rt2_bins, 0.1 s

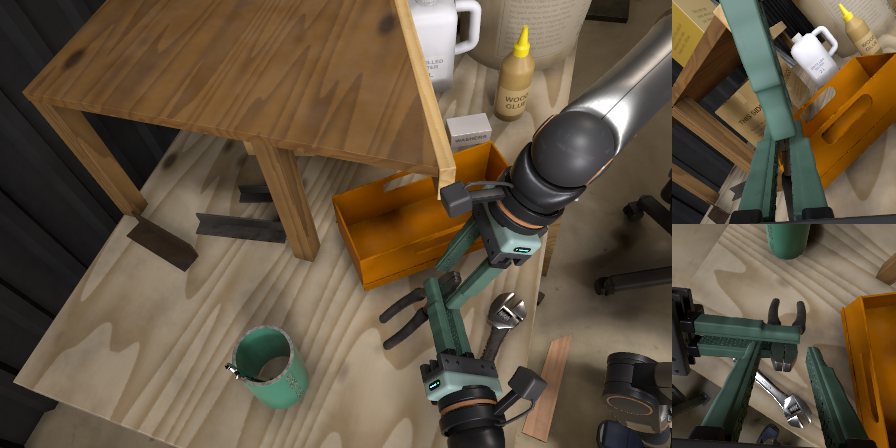R 549 60 221, 37 23 -90, 44 -90 -5, 42. L 562 65 200, 43 -90 -6, -73 -31 -60, 9. Camera 519 357 797, 28 -49 -83, -94 -33 -12

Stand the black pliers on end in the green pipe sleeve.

0 127 127 131 128 128 128 120 128 128 128 128 128 128 254
